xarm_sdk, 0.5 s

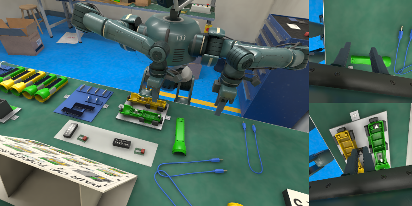R 358 20 102, 1 0 -100, 100 -5 1, 13. L 369 272 134, 0 0 -100, 100 1 0, 44. Base. Camera 894 137 571, -72 -16 -67, -27 96 6
right.set_servo_cartesian([357.9, 20.0, 101.5, 179.3, 0.1, 87.3])
right.set_gripper_position(98)
left.set_servo_cartesian([369.1, 271.5, 133.5, 179.8, 0.1, 90.5])
left.set_gripper_position(341)
base.move(0.0, 0.0, 0.0)

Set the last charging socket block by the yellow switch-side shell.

right.set_servo_cartesian([320.3, 49.7, 68.5, 188.2, -12.2, 90.0])
right.set_gripper_position(65)
left.set_servo_cartesian([369.3, 271.5, 133.6, 179.8, 0.1, 90.5])
